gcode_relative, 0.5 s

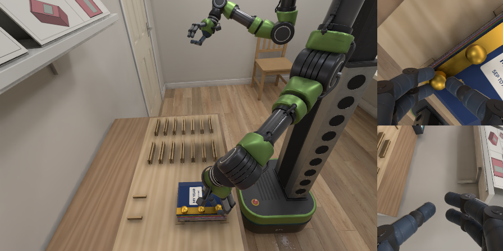R 501 -194 1215, 70 68 -21, 15 15 98, 11, tips 0 -14 145, 12 14 147, -12 14 147. L 453 486 878, -5 6 -100, 72 -69 -8, 12, tips 0 15 145, 12 -15 146, -12 -14 146. Base. Camera 505 800 1452, 4 -79 -62, -100 0 -7

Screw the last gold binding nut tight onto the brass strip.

T2 G91 G1 X-3.0 Y0.1 Z-0.3 A0.0 B-0.1 C-54.3 S0.0
